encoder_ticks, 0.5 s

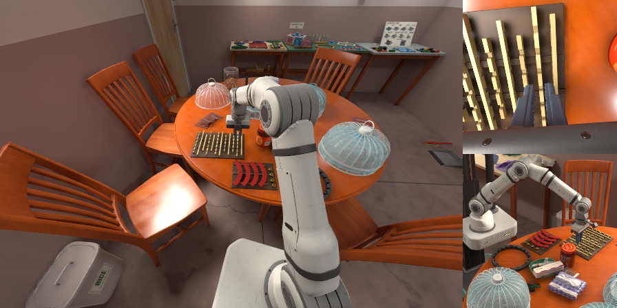R joints -29 39 79 0 63 17, 607 303 66, 0 0 -100, 21 -98 0, 12. Torso joints 325. Camera 1 171 597, 66 18 -73, 26 -96 0
1717,2487,2943,2045,2762,2240,12,325

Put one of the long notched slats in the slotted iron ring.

1719,2511,2966,2051,2714,2240,12,325
